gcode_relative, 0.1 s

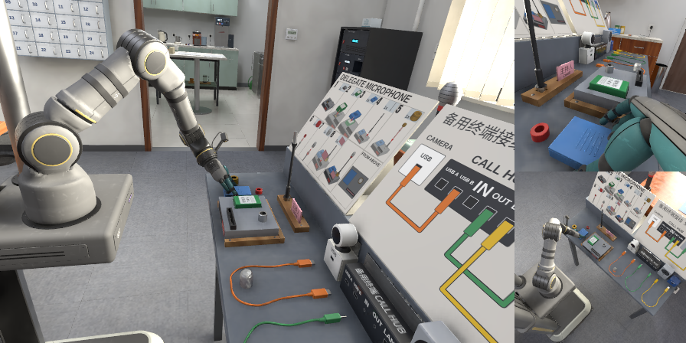R 469 165 818, 62 -1 -78, -1 -100 0, 45, tips 13 0 105, 13 79 105, 5 36 62. Base. Camera 331 -649 1266, 22 88 -42, 98 -20 8

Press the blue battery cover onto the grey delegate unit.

G91 G1 X0.0 Y0.0 Z0.0 A0.0 B0.0 C0.0 S46.1
